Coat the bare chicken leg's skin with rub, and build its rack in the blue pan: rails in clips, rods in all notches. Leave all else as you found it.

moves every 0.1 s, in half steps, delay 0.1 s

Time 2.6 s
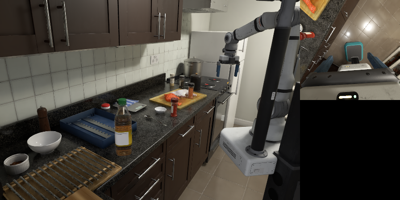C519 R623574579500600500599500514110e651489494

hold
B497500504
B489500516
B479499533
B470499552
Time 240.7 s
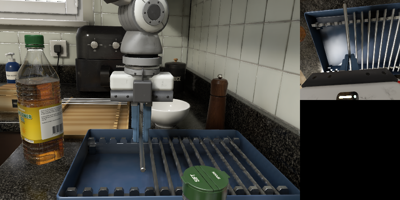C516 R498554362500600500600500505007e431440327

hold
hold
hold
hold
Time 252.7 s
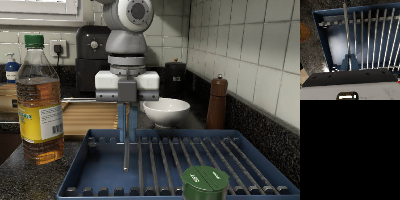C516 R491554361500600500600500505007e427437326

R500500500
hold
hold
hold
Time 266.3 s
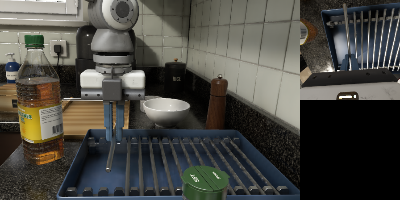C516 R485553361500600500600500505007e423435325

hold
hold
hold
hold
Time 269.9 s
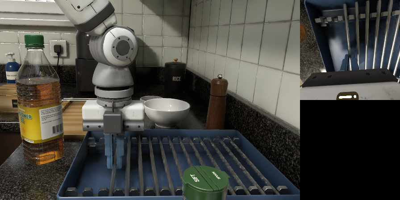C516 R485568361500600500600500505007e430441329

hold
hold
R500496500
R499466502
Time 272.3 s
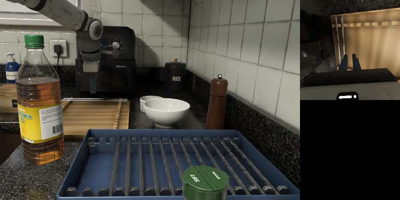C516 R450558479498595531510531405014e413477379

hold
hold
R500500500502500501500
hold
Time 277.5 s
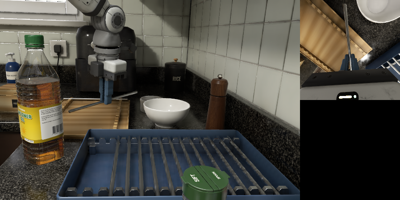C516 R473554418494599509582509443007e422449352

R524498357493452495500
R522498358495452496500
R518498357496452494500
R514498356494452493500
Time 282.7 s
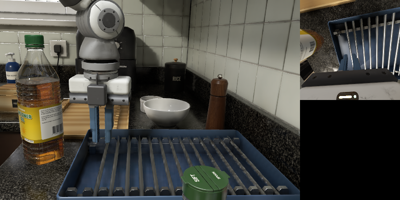C516 R477557371498600501600502493014e422435329

R481506645503548510500
R476506643505550508500
R474508642505550508500
R469506642503550508500
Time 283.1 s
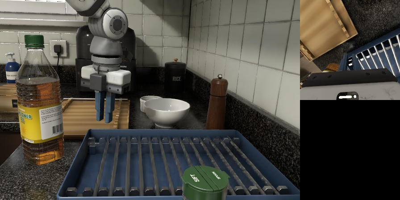C516 R473558402493600505590508458014e423444344

R464502640504550506500
R455500639507548505500
R450498637507548503500
R448498636509550504500
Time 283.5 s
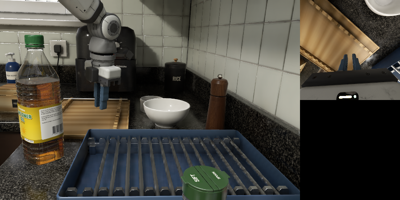C516 R465558431492599510569513429014e421454358

R446498636511550504500
R446500636512550507500
R444500637514550508500
R442502636517550506500
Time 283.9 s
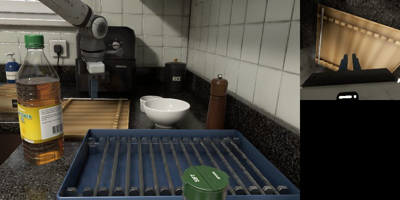C516 R452558464494598521534522409014e414469374

R442500630519546505500
R449498607519538505500
R461498579517530506500
R482498542
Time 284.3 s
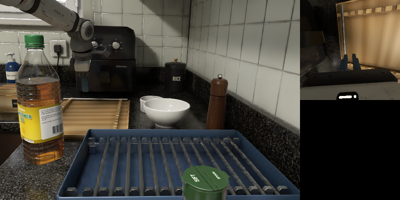C516 R441558487498594534506534406014e408481383

R495500513504506501500
hold
hold
hold
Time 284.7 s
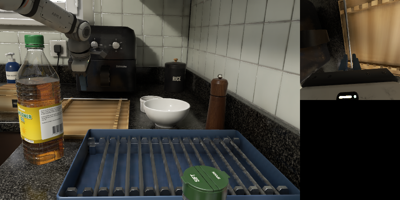C516 R440558489498594535503535407014e408482384

hold
hold
hold
hold
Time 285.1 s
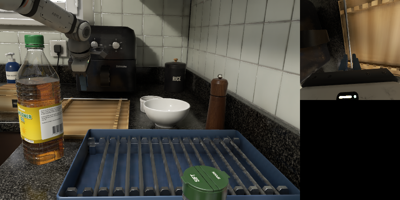C516 R440558489498594535503535407014e408482384

hold
hold
hold
hold
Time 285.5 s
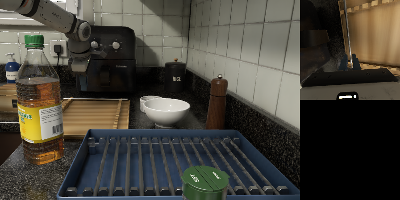C516 R440558489498594535503535407014e408482384

hold
hold
hold
hold
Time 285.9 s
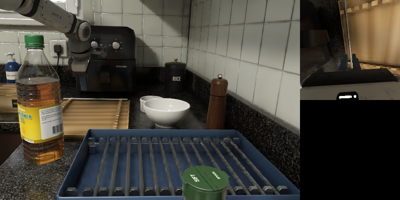C516 R440558489498594535503535407014e408482384

hold
hold
hold
hold
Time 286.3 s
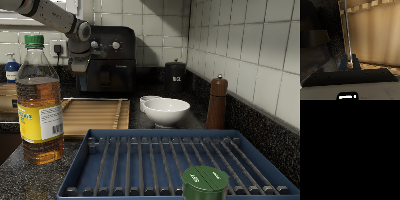C516 R440558489498594535503535407014e408482384

R501524509
R502548518
R501556520
R500544517
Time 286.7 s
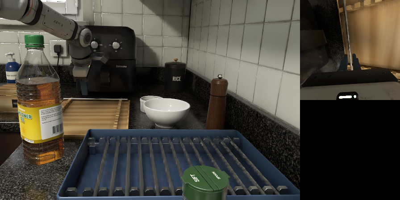C516 R441566492498594535503535406014e408491386

R498530512
R498524510
R500514506
hold
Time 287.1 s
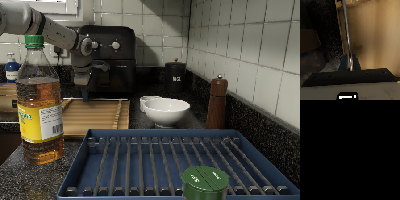C516 R441571494498594535503535406014e408497388

hold
R500498500501500498486
hold
hold
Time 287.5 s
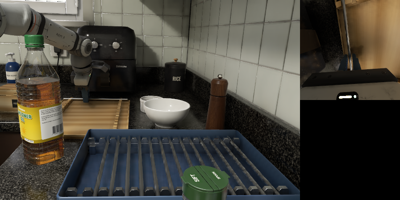C516 R441571494499593536503536407013e408497388

hold
hold
hold
hold
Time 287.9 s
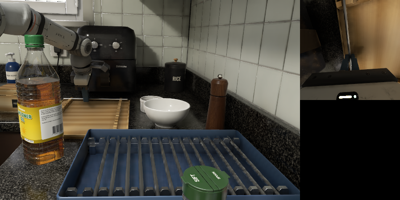C516 R441571494499593536504536407007e408497388

hold
hold
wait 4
R501460496500498500500
R506424485498494499500
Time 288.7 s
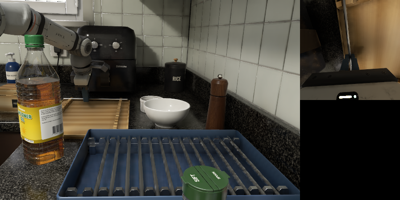C516 R441569494499594535504535407007e408495388

R527420442491480496500
R548448396482464491500
R561468373478456490500
R559478366478454491500
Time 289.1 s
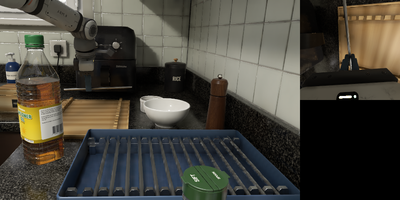C516 R448557479497596528522528406007e411481382

R556484365481452495500
R555486362482452495500
R549488360486454497500
R543490360490456498500
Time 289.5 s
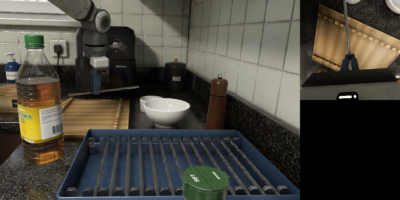C516 R460553447494599512557514419007e418461366

R539494359492458499500
R536496360494458500500
R534496359496456499500
R533498358498456499500
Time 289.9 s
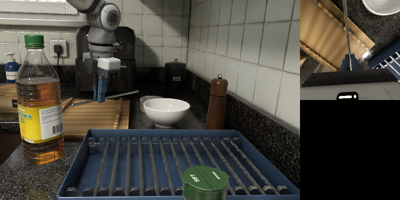C516 R467552421491599507577511437007e420451355

R529500357499458497500
R526502358498458495500
R522502358498458493500
R516502356499456491500
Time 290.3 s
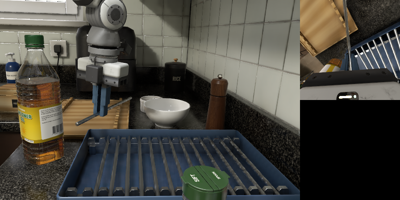C516 R473552391492600503593509465007e421441340

R508502355499456491500
R501502361497458490500
R496502383497464492500
R494502410497472492500
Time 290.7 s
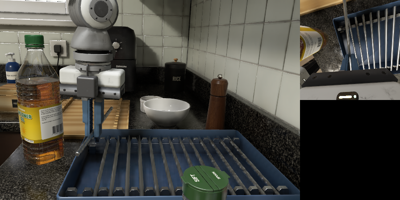C516 R474553361497600501600503495007e418432325

R495502451498484495500
R498500482
hold
hold
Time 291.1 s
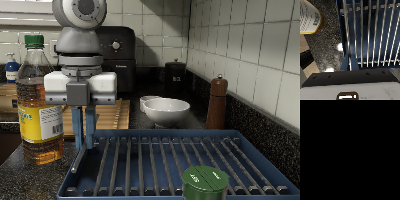C516 R473553352500600500600500505007e415429320

hold
hold
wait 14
R499526502
R499552502
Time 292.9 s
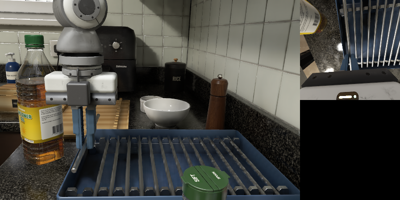C516 R473553352500600500600500505007e415429320

R499560502
R500548500
R498534499
R500526500
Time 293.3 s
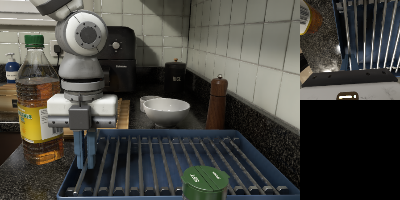C516 R473564352500600500600500505007e422433323

R502514501
R500504500
hold
hold
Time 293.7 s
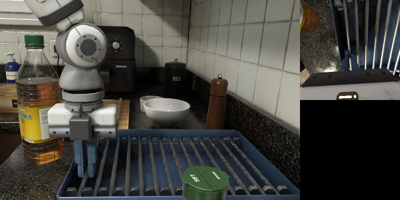C516 R473568352500600500600500505007e424435325

R500502500500500500510
R500502500500500500507
hold
hold
R498496499
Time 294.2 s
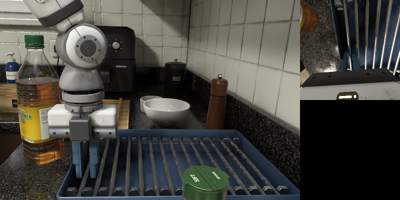C516 R473568352500600500600500505014e424435325

R498476499
R498450499500500500526
R491430495
R480422490
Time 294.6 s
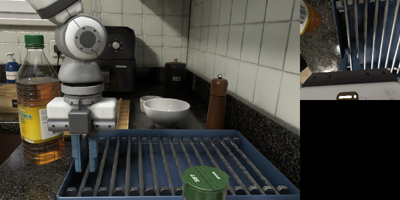C516 R473563352500600500600500505015e421433323

R468424483
R457428479
R457440479
R464454482
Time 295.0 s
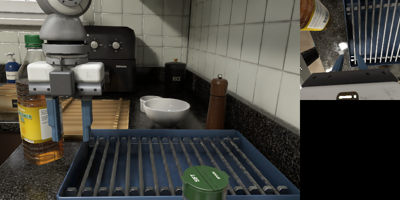C516 R467547349500600500600500505040e407425315

R480474490
R493490495
hold
hold
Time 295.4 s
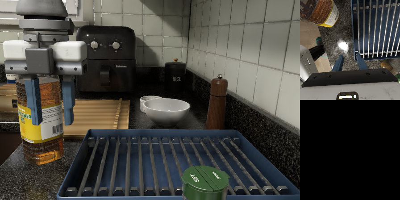C516 R462540347500600500600500505040e400421311

hold
hold
hold
hold
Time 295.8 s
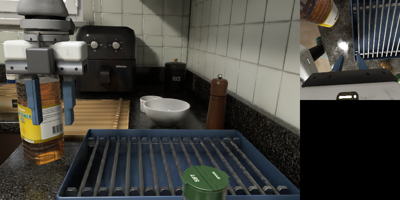C516 R462540347500600500600500505040e400421311

hold
hold
hold
hold
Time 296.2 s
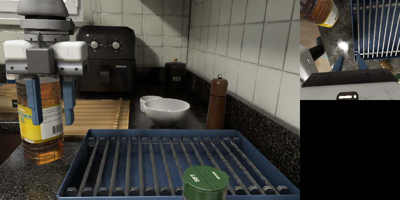C516 R462540347500600500600500505040e400421311

hold
hold
hold
hold
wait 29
done
